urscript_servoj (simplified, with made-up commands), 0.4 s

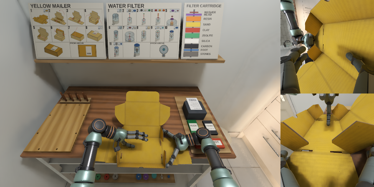R joints 13 12 67 78 -93 -14, 468 -118 873, -4 92 -38, 100 6 4, 126, tips 0 -102 126, 12 103 128, -12 101 129. L joints 10 -5 89 52 -96 -84, 466 9 922, -2 -83 -55, 2 55 -83, 104, tips 0 58 144, 12 -63 146, -12 -63 146. Torso joints 793. Base. Head 0 41. Camera 135 -1 1563, 75 0 -66, 0 -100 0
right: servoj([0.2311, 0.2044, 1.1650, 1.3669, -1.6176, -0.2445])
right: rq_move(0)
right: set_thumb([0.000, -0.102, 0.126])
right: set_index([0.012, 0.103, 0.128])
right: set_middle([-0.012, 0.101, 0.129])
left: servoj([0.1740, -0.0919, 1.5501, 0.9012, -1.6770, -1.4628])
left: rq_move(44)
left: set_thumb([0.000, 0.058, 0.144])
left: set_index([0.012, -0.063, 0.146])
left: set_middle([-0.012, -0.063, 0.146])
set_torso([0.793])
set_base([0.000, 0.000, 0.0000])
set_head([-0.0004, 0.7204])

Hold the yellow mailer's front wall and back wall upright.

right: servoj([0.1397, 0.2044, 1.2751, 1.4331, -1.5360, -0.1737])
right: set_thumb([0.000, -0.098, 0.130])
right: set_index([0.012, 0.100, 0.132])
right: set_middle([-0.012, 0.098, 0.132])
left: servoj([0.1739, -0.0819, 1.5166, 0.9172, -1.6608, -1.4829])
left: rq_move(1)
left: set_thumb([0.000, 0.085, 0.136])
left: set_middle([-0.012, -0.063, 0.147])
set_base([0.000, 0.000, 0.0003])
